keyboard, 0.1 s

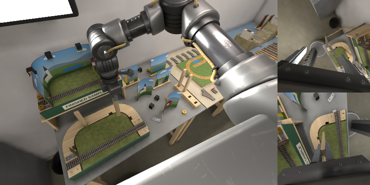R -112 504 367, 0 100 -1, 51 0 -86, 11. L -478 268 25, 0 100 0, 21 0 98, 110. Base. Head -23 52. Camera 766, 0 79 62, 100 0 0

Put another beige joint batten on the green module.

R> a13 f3 w6 x11
